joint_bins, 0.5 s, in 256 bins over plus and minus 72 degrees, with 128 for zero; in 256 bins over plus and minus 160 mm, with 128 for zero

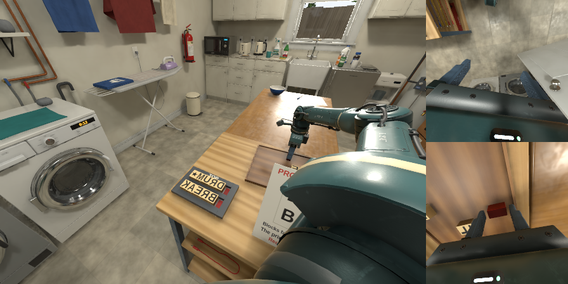R joints 77 86 -103 53 -75 70 -57, 309 -717 40, 0 0 -100, 36 -93 0, 52. L joints 146 45 -125 94 -53 97 -141, 430 263 388, 0 0 -100, 0 100 0, 110. Torso joints 388. Base. Head -40 36. Camera 97 -56 531, 62 -52 -59, -64 -77 0

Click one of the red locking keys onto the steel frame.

127 127 128 127 129 127 127 27 128 128 128 128 128 128 128 255 128 128 128 128 128 128
